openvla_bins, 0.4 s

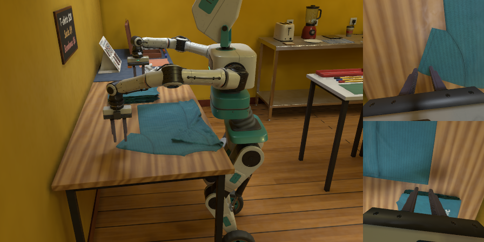R -262 -238 1943, 2 91 41, -99 7 -12, 35. L -298 87 1505, 1 91 42, 99 -7 12, 39. Base. Camera 734, -2 -91 -41

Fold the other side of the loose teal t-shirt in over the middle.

127 161 143 128 129 129 70 130 132 127 128 128 128 78 128 128 128
